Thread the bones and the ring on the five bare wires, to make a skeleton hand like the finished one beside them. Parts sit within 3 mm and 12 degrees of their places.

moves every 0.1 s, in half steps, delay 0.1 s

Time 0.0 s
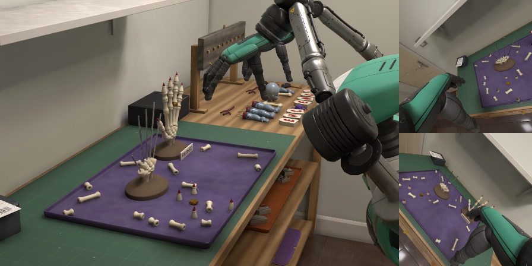C517 R552588654500600500400500507096t515488623i521606624m504606625r487607622l472604602e642589666 L522576556501600500600499494096t515512623i521394624m504394625r487393622l472396602e559568481

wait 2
R500502500 L500502500
Re506492504 Le502492494
Re508486506 Le503484490
Re512480507 L500498500e505476488
Re512480507 Le503478488
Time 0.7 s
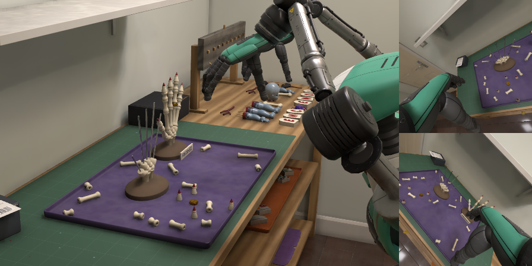C517 R552588654500600500400500507096t515488623i521606624m504606625r487607622l472604602e644588666 L522576556501600500600499493096t515512623i521394624m504394625r487393622l472396602e560567480

R498502500e514476507 Le505474486
R498504500e516472507 Le505470486
Re520468507 Le507468486
Re520464505 Le507466486
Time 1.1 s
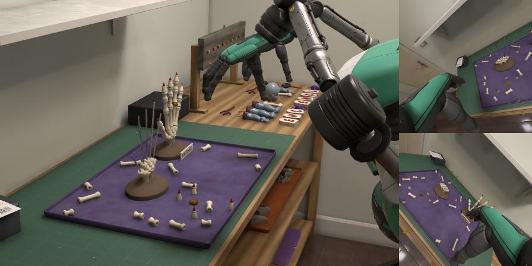C517 R552588654500600500400500507096t515488623i521606624m504606625r487607622l472604602e648581668 L522577556501600500600499494096t515512623i521394624m504394625r487393622l472396602e561559477

Re520462505 Le507466486
Re522458503 Le509464487
Re520458503 L498500500e509464487
R502500500e520456503 Le509464489
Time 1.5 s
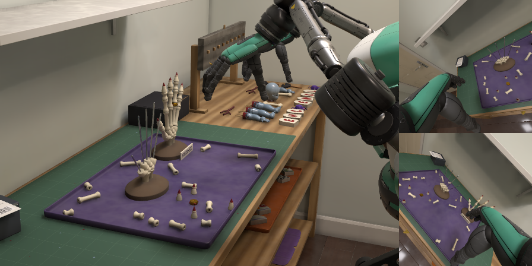C517 R552588654500600500400500507096t515488623i521606624m504606625r487607622l472604602e652573669 L522577556501600500600499494096t515512623i521394624m504394625r487393622l472396602e563552474

Re520454503 Le511462489
Re518452501 L500500498e512462491
Re516454501 Le510464491
Re514454501 Le510464493
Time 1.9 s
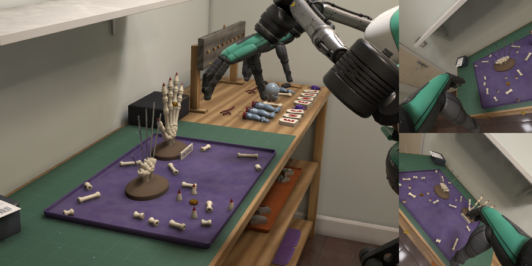C517 R552588654500600500400500507096t515488623i521606624m504606625r487607622l472604602e655564669 L522577556501600500600499494096t515512623i521394624m504394625r487393622l472396602e565544472

Re512456503 L500498500e510464495
R502498500e510462503 Le508470498
Re508470502 L500498500e506476498
Re506476502 Le504482498
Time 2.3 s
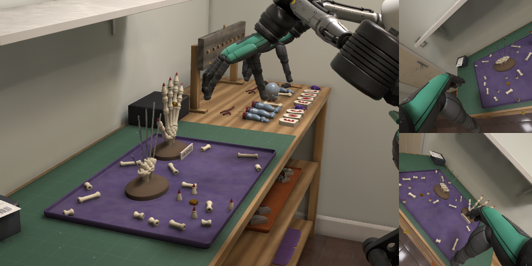C517 R552588654500600500400500507096t515488623i521606624m504606625r487607622l472604602e657556670 L522576556501600500600499493096t515512623i521394624m504394625r487393622l472396602e567538472

L498498500
R500496500e502488500 Le504488500
Re502492500 L502498500
L502494500
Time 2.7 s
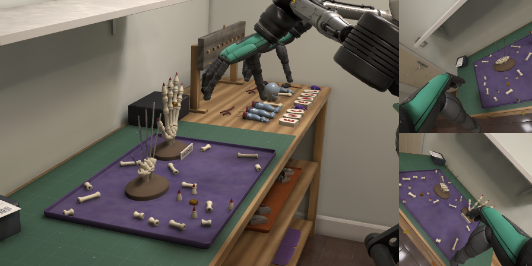C517 R552588654500600500400500507096t515488623i521606624m504606625r487607622l472604602e658553670 L522577556501600500600499494096t515512623i521394624m504394625r487393622l472396602e567535472

hold
hold
hold
hold
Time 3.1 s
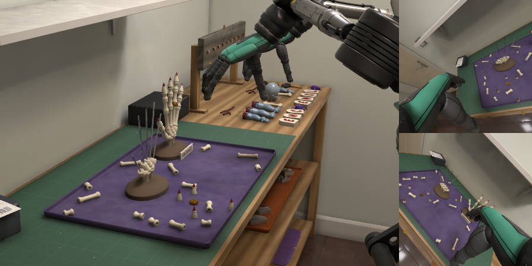C517 R552588654500600500400500507096t515488623i521606624m504606625r487607622l472604602e658553670 L522577556501600500600499494096t515512623i521394624m504394625r487393622l472396602e567535472

B504497495
B511493486
B520488476
B528483468
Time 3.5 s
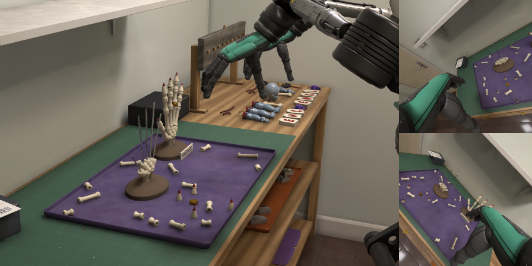C517 R553587656500600500400500508096t515488623i521606624m504606625r487607622l472604602e658553671 L521576558501600501600499492096t515512623i521394624m504394625r487393622l472396602e565535474

B533479461
B537476456
B538475453
B538475454
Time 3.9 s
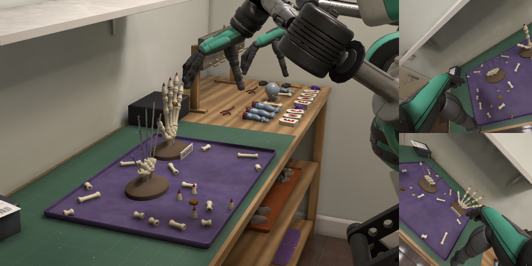C517 R552588675500600500402500519096t515488623i521606624m504606625r487607622l472604602e659553678 L510577581501600500598499482096t515512623i521394624m504394625r487393622l472396602e545535492

B535477456
B532479461
B526483468
B519488478
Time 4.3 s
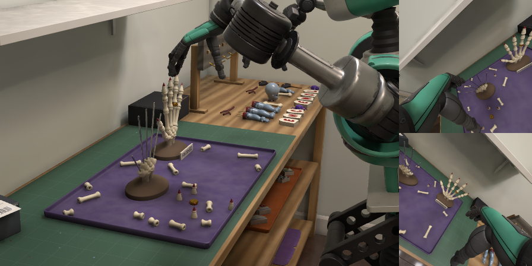C517 R555588697500600500405500531096t515488623i521606624m504606625r487607622l472604602e662553686 L502577609501600500595499469096t515512623i521394624m504394625r487393622l472396602e525535516

B510494488
hold
hold
hold
